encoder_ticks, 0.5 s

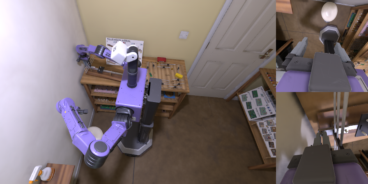R joints 106 7 -32 51 54 -72 80, 615 -452 106, 0 0 -100, -100 6 0, 10. L joints 170 53 27 126 -24 -95 74, 380 251 322, 0 0 -100, 0 -100 0, 94. Torso joints 783. Base. Camera -23 563 1233, 3 -56 -83, -99 -13 6
3253,2125,1681,2632,2658,1226,2958,10,3980,2652,2358,3485,1776,969,2885,94,783,0,0,2048

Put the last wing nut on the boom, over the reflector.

3253,2126,1680,2633,2659,1227,2962,20,3980,2652,2358,3486,1776,969,2885,94,783,0,0,2048
